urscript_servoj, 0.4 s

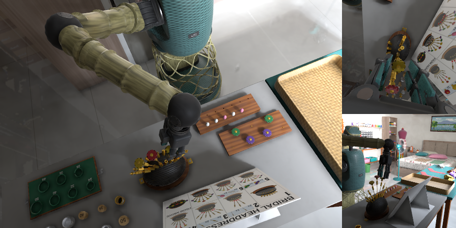R joints 138 36 49 85 -67 -95 -56, 800 -328 276, 2 -29 -96, 100 1 2, 44. Torso joints 430. Base. Camera 1040 -317 1001, -44 4 -90, 35 93 -13
servoj([2.4093, 0.6299, 0.8523, 1.4894, -1.1715, -1.6522, -0.9830])
rq_move(155)
set_torso([0.430])
set_base([0.000, 0.000, 0.0000])

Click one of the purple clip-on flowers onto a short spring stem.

servoj([2.3766, 0.5626, 0.9055, 1.4795, -1.1045, -1.6328, -0.9103])
rq_move(146)
set_base([0.000, 0.000, 0.0001])
